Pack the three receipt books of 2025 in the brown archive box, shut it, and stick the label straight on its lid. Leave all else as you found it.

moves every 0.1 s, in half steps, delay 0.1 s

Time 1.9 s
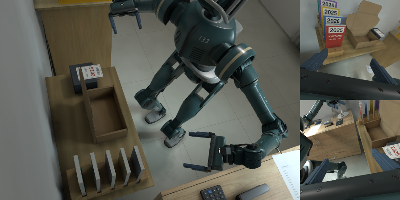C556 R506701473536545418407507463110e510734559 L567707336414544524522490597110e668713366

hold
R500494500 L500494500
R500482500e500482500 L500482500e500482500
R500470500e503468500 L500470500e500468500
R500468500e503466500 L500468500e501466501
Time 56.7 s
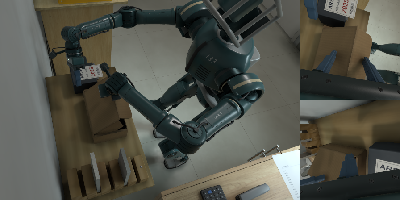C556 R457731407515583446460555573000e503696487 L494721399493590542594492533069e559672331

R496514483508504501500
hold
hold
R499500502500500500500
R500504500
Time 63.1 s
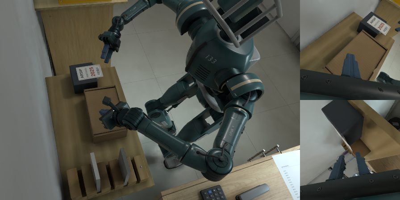C556 R480735454477526406542590515030e545703556 L486723375447571547566500575000e581679313

hold
hold
R497502486
R493506471
R489512456
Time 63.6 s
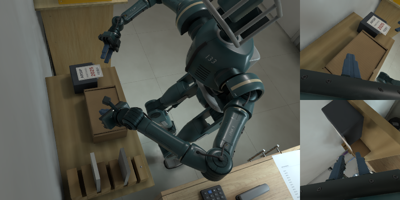C556 R479735452477526406542590515030e544705554 L486722375447571547566500575000e581679313

R487514449
R490512452
R492508464500500500470
R494500480
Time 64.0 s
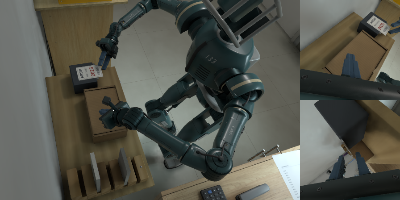C556 R477737443478526406542590515030e538711549 L486723375447571547566500575000e581679313

R497490492
R500488500
R501486503
hold
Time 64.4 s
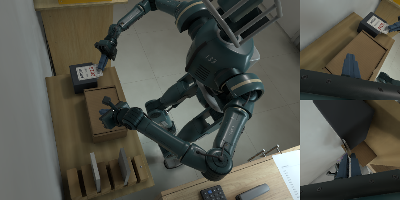C556 R476735441477526406541590514001e537710548 L486722375447571547566500575000e581679313

R504500502500500500500
hold
hold
R500486500
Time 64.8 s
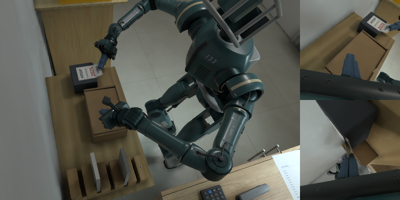C556 R476735441477525406541590514000e538710548 L486723375447571547566500575000e581679313

R497468497
R491444490
R491432476
R502436451
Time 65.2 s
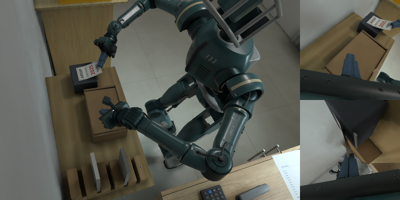C556 R475727439477525406541590514000e534705548 L486723375447571547566500575000e581679313

R519454427500502500500
R529476423
R531492429500502500500e456466470
R532500436e457462468
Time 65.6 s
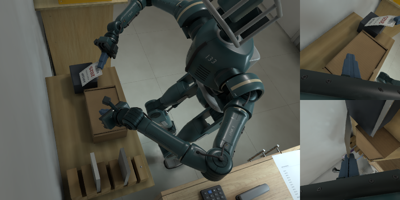C556 R479719425476526406541590514000e526700542 L486723375447571547566500575000e581679313

R529500443e463474469 Le500492500
R527502453
R523502458
R521502457500502500500
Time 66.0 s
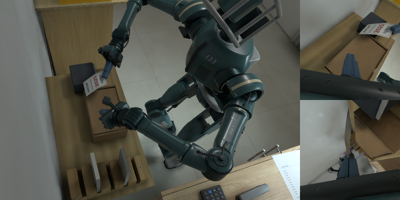C556 R485719414476525406541590514000e520700536 L486722375447571547566500575000e581678313

R527500444500504500500
R535502424
R539514416 L499504502
R533534425500502500500 L493510506
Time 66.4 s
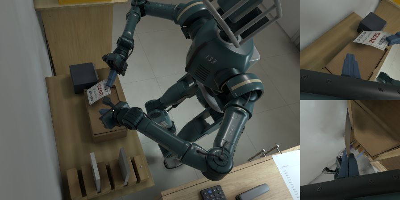C556 R491720400475526407542590514000e518716523 L486723375447571547566500575000e581678313

R527550448 L485520515500502500500
R523554477 L476532525
R519550497 L474534524500502500500
R515542505 L479524517500502500500
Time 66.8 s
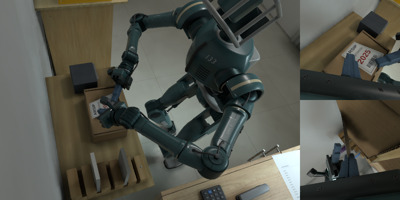C556 R497730392475526407542590514000e522727516 L483727379448571547567500574000e576681316

R512528503 L489514510
R505514502e515518500
R502502501e510510498
Re504504500
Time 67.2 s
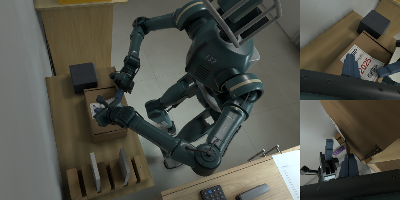C556 R499735392475526407542590514000e526731516 L481730381448571548567500574000e574682317

hold
L497504503
L493510512
L487520525
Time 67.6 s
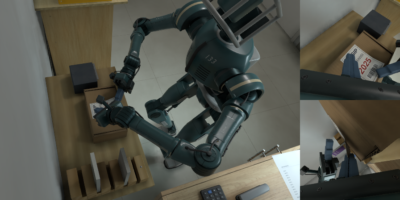C556 R499735392474526407542590514000e526731516 L480730381448571548567500574000e573682318

L483528534
L485532530
L490530518
L496528505
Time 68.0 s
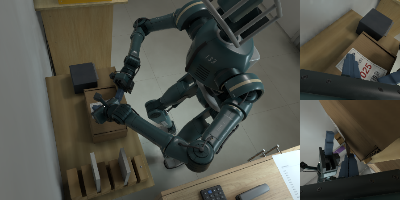C556 R499735392475526407542590514000e526731516 L477736387448571548567500574000e568684322

L500524500
L500520500
hold
R500498500500500500514
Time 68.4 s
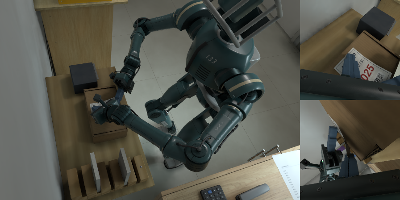C556 R499734392474526407542590514000e526731516 L477738387447570548567500574000e568686322

R500492500
R506490507
R515492522
R518488543e511486544
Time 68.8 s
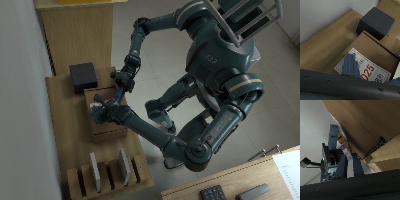C556 R500733393474526407541590514014e527731518 L477738387447570548567500574000e568686322

R516478559e512470562
R500464574e508446576 L500514500
R484452582e503420584 L500502500
R469442587500500500540e502398586 L513492506
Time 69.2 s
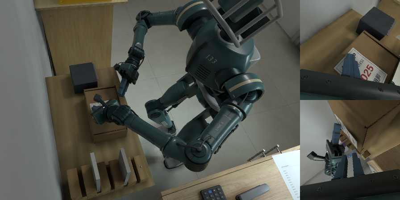C556 R502727406474526407542590513014e528720533 L477738387447570548567500574000e568685322

R466440588500500500540e509384585 L536484513
R473446578500498500540e517396566 L546488514
R477460558500500500540e519422547 L541506511
R486478533500500500535e513454525 L523520508
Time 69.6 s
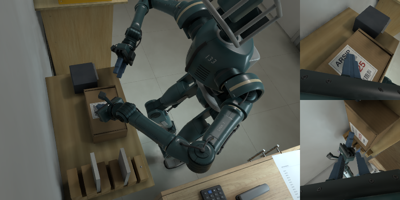C556 R496715424474526407541590513039e531700547 L484736390448571547567500574000e572683319

R494492513 L509526504
L502520501
hold
L502512501
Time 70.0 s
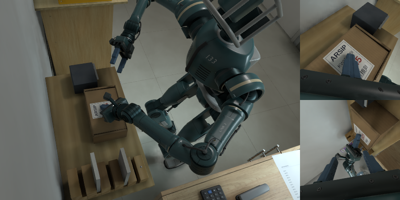C556 R495713426474526407541590513069e532697549 L485738390447570548567501574000e572684319

L502500501
L515490505
L538482512
L548488515e518482488
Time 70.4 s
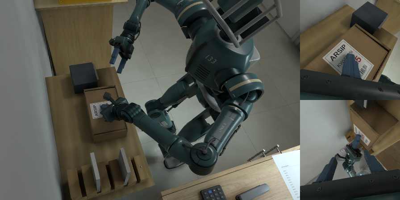C556 R494713426474526407541590513069e532697549 L487737391448571548567500574000e574682317

L540506513
L523520508
L509526504
L504522502
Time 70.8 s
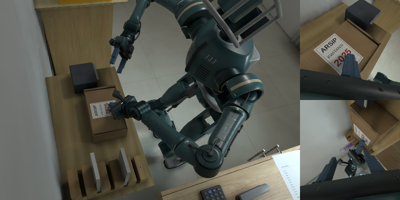C556 R494713426474526407541590513069e532697549 L495739393448571547567500574000e576682316

hold
hold
hold
hold
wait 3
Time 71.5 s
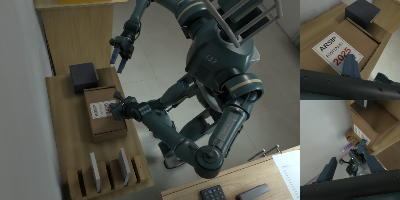C556 R495713426474526407541590513069e532697549 L495739393447570548567501574000e576682316

R497502501
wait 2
R498500499
L502514501
L505502498
L510484493499500497540
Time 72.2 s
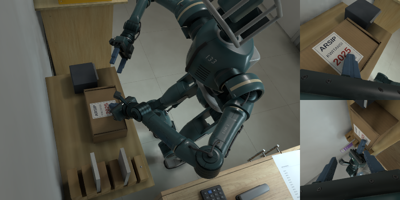C556 R494713426474526407541590513069e532697549 L495739393447570548567501574000e576682316

L519452482501500498540
L526422470500500500540
L534416458502500501540
L538422449503500503540e573472468
